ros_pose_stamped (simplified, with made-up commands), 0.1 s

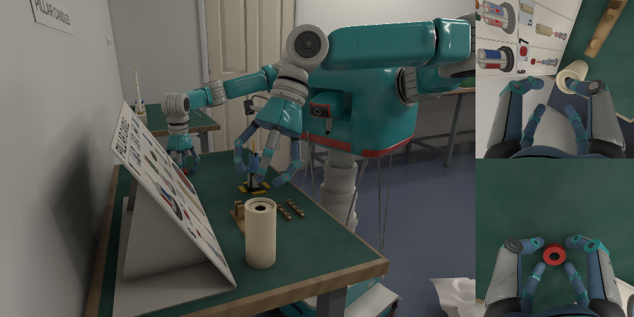R 589 -182 13, 0 0 -100, 52 86 0, 48, tips 0 -31 123, 30 0 123, 0 31 123, -31 0 123. L 653 295 175, 45 1 -89, -61 -73 -32, 49, tips 0 31 123, 31 0 123, 0 -31 123, -30 0 123. Camera 941 646 366, -54 -77 -34, -82 58 -3
right_pose: {position: {x: 0.5889, y: -0.1821, z: 0.0132}, orientation: {x: 0.267, y: 0.964, z: 0.001, w: 0.002}}
right_gripper: {position: 0.0481}
right_thumb: {thumb_x: 0.0000, thumb_y: -0.0307, thumb_z: 0.1229}
right_index: {index_x: 0.0304, index_y: 0.0000, index_z: 0.1234}
right_middle: {middle_x: 0.0000, middle_y: 0.0308, middle_z: 0.1233}
right_ring: {ring_x: -0.0307, ring_y: 0.0000, ring_z: 0.1235}
left_pose: {position: {x: 0.6528, y: 0.2946, z: 0.1746}, orientation: {x: -0.904, y: 0.358, z: -0.213, w: 0.092}}
left_gripper: {position: 0.0487}
left_thumb: {thumb_x: 0.0000, thumb_y: 0.0311, thumb_z: 0.1232}
left_index: {index_x: 0.0307, index_y: 0.0000, index_z: 0.1230}
left_middle: {middle_x: 0.0000, middle_y: -0.0310, middle_z: 0.1229}
left_ring: {ring_x: -0.0303, ring_y: 0.0000, ring_z: 0.1233}

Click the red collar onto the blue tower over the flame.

right_pose: {position: {x: 0.5890, y: -0.1827, z: 0.0125}, orientation: {x: 0.268, y: 0.963, z: 0.001, w: 0.004}}
right_gripper: {position: 0.0470}
right_thumb: {thumb_x: 0.0000, thumb_y: -0.0288, thumb_z: 0.1229}
right_index: {index_x: 0.0280, index_y: 0.0000, index_z: 0.1233}
right_middle: {middle_x: 0.0000, middle_y: 0.0283, middle_z: 0.1233}
right_ring: {ring_x: -0.0277, ring_y: 0.0000, ring_z: 0.1235}
left_pose: {position: {x: 0.6527, y: 0.2946, z: 0.1747}, orientation: {x: -0.904, y: 0.358, z: -0.213, w: 0.092}}
left_gripper: {position: 0.0486}
left_thumb: {thumb_x: 0.0000, thumb_y: 0.0310, thumb_z: 0.1231}
left_index: {index_x: 0.0302, index_y: 0.0000, index_z: 0.1230}
left_middle: {middle_x: 0.0000, middle_y: -0.0302, middle_z: 0.1228}
left_ring: {ring_x: -0.0307, ring_y: 0.0000, ring_z: 0.1233}
